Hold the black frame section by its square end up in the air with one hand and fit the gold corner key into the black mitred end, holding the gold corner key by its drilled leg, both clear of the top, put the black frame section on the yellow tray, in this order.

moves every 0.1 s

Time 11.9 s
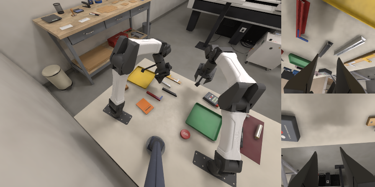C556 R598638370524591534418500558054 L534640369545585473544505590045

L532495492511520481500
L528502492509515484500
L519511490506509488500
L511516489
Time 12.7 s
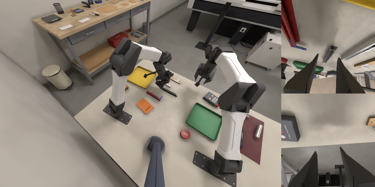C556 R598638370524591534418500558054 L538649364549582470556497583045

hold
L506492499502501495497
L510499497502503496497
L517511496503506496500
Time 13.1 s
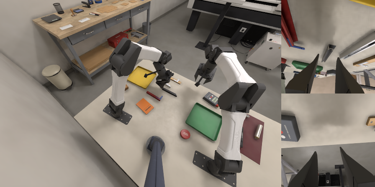C556 R598638370524591534418500558054 L539649364551581471556495583042

L521519493503508496500
L521525490502507497500
L514530488500505499500
L505530488498503501500
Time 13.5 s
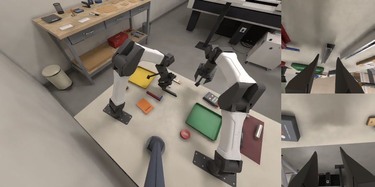C556 R598638370524591534418500558054 L544653362551581471560491580042

L500524491498501502500
L499516494
hold
hold
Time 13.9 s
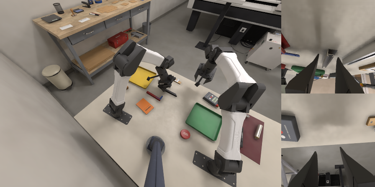C556 R598638370524591534418500558054 L544655361551581470560492579042

L500510496498500501500
hold
L499509495498500501460
L499509495498500501460
L499509495498500501460
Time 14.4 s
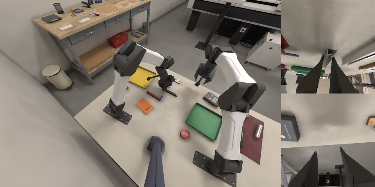C556 R598638370524591534418500558054 L544655362551581470560491579013

L499509495498500502480
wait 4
L496492494497500503500
R500505509502502499496 L492474494497499503500
R493505518506504498500 L490458501498496503500
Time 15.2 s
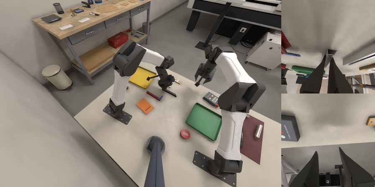C556 R598638370524591534418500558050 L543655361549581469560494580012

R483506529510506498496 L489445512499493500500
R469506541514507498500 L484441529502488498500
R455506549517507499496 L475445542503483497500
R445506552518506500500 L462456549502479499500
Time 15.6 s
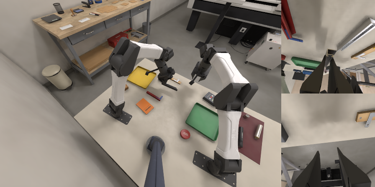C556 R590639378527587542420496560042 L539642368554581475553491585012

R440506550519506501496 L453467550500477501500
R439506546518507502500 L449472546499477501500
R440505542518507503497 L449471544500477501500
R442505539517506504500 L450469540501477500500
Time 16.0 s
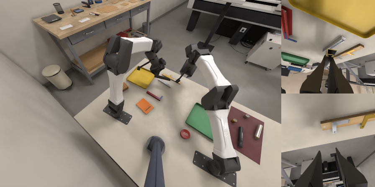C556 R572638390526579555422484560035 L525637382556581486533494594012

R445510533515505504500 L452468536502478499500
R451516527511504504500 L456469530502480499500
R459522523509503504500 L459472525502482499500
R474528520505503503500 L464474520502485499500
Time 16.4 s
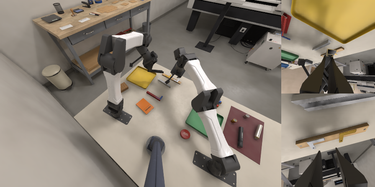C556 R557640396523574564423474558035 L512632392559581497515493599012

R489533516502503503497 L469475517503487499500
R501533514500504502497 L478478512
R507532510
R508538507
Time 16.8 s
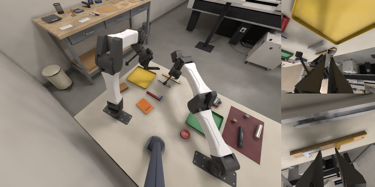C556 R554639400522571567424469557032 L506630395559581502507493599012

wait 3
R509555499491503500500
hold
hold
R508517506500504502500
R506489511507504503500
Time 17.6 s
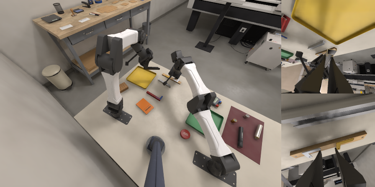C556 R555643399522572565424471558032 L506630395559581501507493600012

R498455517517505506500
R490427522526506508500
R488422520527507509500
R487426517526507508500
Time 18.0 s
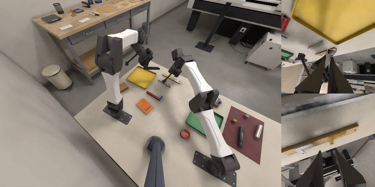C556 R554642400523570568426467559032 L506630395559581501507493600012

R491444512
R493469505513504505500
R495487502
hold
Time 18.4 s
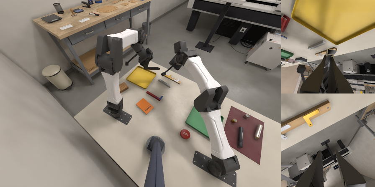C556 R552632402522562575430457556032 L506630395559581501507493600012

R498487502
R498477503507502502500
hold
R498469503508502502500
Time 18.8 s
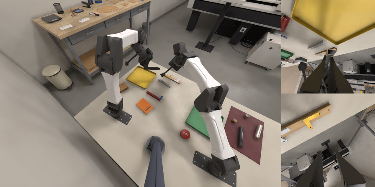C556 R552637401523564573430459558032 L506630395559581501507493600012

R499491499502502502500
R501519493495501501500
R504540488489501501500
R507557486485502500500
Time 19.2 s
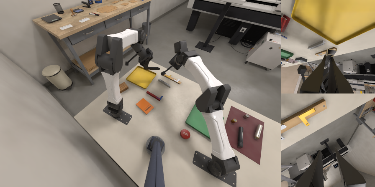C556 R553636401523565573430459559032 L506630395559581501507493599012

R507558487485502500500
R507560487484502499500
R507554486
R507541488
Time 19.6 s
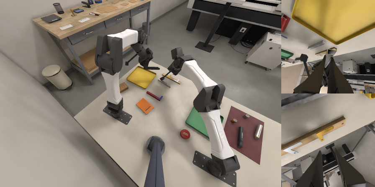C556 R553645400524570568431463562032 L506630395559581502507493599012

hold
R504516494
hold
R503512497497500501494
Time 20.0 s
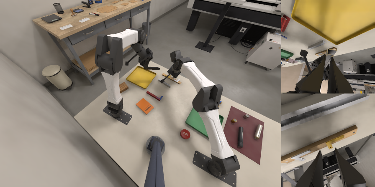C556 R554649399524572565430466563032 L506630395559581502507493599012

R503505505500498502500
R503499512504496503494
R499505514505496501500
R494512514505496498500
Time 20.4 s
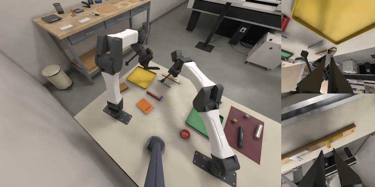C556 R554648401522571567430464562024 L506629395559581502507493599012

R492519509503497496500
R491523505
hold
hold
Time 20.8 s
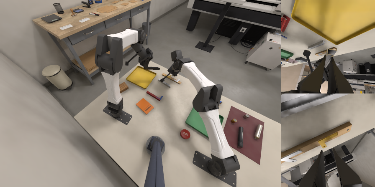C556 R552648403522568570429462559024 L506629395559581502507493599012

R497525499
hold
hold
hold
R506518498496501497500
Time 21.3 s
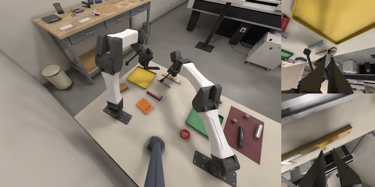C556 R552649403522568570429462559024 L506629395559581502507493599012

R512518497495502498500
R514524496494502497500
R512527496493502497500
R510526496
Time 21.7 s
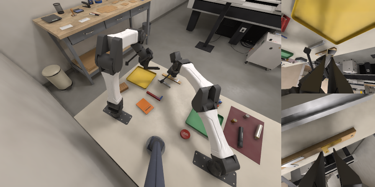C556 R553651402523569569429464560024 L506629395559581502507493599012

R510527496494501497500
R509526496
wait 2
R509525496495501497476
hold
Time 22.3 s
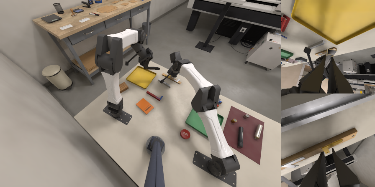C556 R554651402523569568429464560010 L506629395559581502507493599012

hold
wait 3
R503501494496498499500 L510488495503502499500
R499478492498495499500 L521489488503506498500
R497454495501491500500 L533489480503510498500
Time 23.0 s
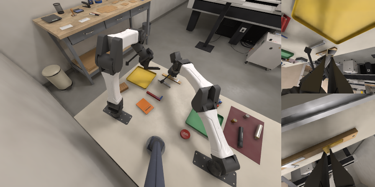C556 R554651402523569568428465560009 L508629394559581500509493599012

R497432496505486501500 L541488475504513497500
R504420489506480501500 L543487474505512497500
R514413480507475501500 L541486478505510498500
R525414468508473499500 L537491483504507498500
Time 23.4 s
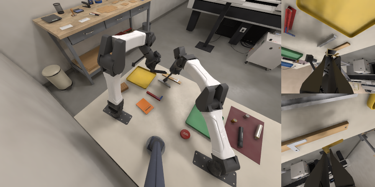C556 R555640397513572568420467550009 L520629385559580492523492597012

R530425463509474499500 L533496488502505500500
R528445462508477498500 L528498494
R520467462505479497500 L523498499502501500500
R504483465503482497500 L517499503
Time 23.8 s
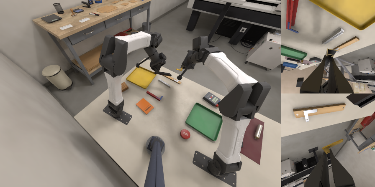C556 R564625385502569572412467534009 L527628380559580489528492596012

R490491470502485497500
R482497483502490498500
R480501497502494499500
R482502503 L507499507502499499500
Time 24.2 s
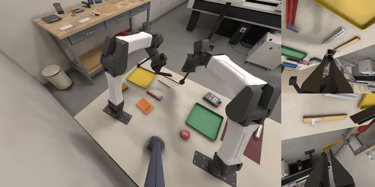C556 R562625379497570572409469527009 L528629380558581489528493596012

hold
R494506503500499500500
R498510501
L506499506
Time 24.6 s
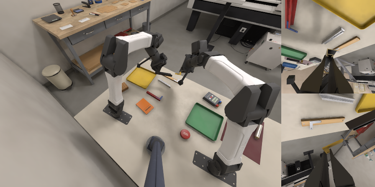C556 R560622381496567574409467525009 L528629380558581489528492596012

hold
R499516497497500499500 L507498505
R499510498498501498500 L511496504502501497500
R498507498499502496500 L516494502502502494500
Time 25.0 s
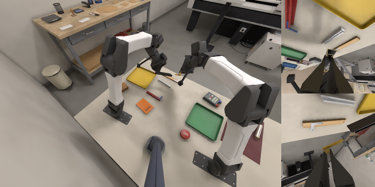C556 R560623381496568573409468525009 L528629380558580489528492596012

R496505498500502495500 L518493501502503493500
R493505498 L518493501
L516494500
R496505498
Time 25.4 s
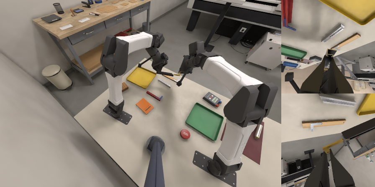C556 R558623380499567574408470526009 L530628381561579490529490595012

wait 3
R500506499499500499500
hold
hold
R497504498499500502500 L502498498499500500500
R494502497499500504500 L495500496498500503500
R493502497 L494500495
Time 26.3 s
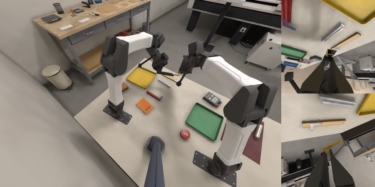C556 R558623380499567574408470526009 L531628380561579489530490595012

hold
R494502497499500504500 L495500497499499503500
hold
L498499499
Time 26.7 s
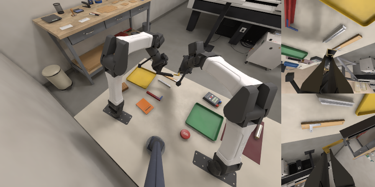C556 R557623380498567574409468526009 L530628379559580488530492595012

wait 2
R495502497499499501500 L500498498500500501500
R493502496 L502498497500501500500
R491502495499498501500 L503498496
R489502495 L504498496
hold
L503498497500501500500
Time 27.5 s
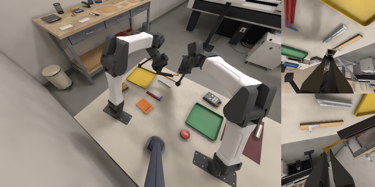C556 R556623380497567574409468525009 L530628379559580488530492595012

hold
L502498498
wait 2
R497502496499498499500 L503496496499500499500
R499502497500496497500 L504495495497499498500
L504495494
R499502497500496496500 L504495495496498497500
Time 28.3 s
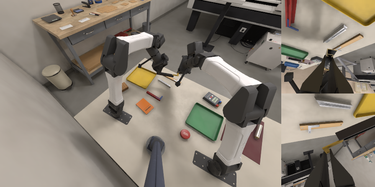C556 R555623380497567574408469524009 L530628379559580488530492595012

R498502497500496497500 L502495498
R496502496 L499495501497497497500
R495502496 L498495503
R494502496499497499500
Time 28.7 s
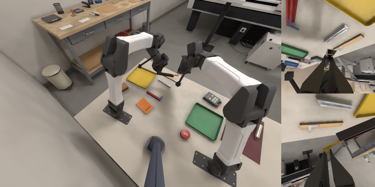C556 R555623380497567574407470523009 L530628379560579488529493596012

R491501496499498502500
R488501495498499506500 L502494500
R488501495498500507500 L503494499497499497500
R488500495498500507500 L503494498
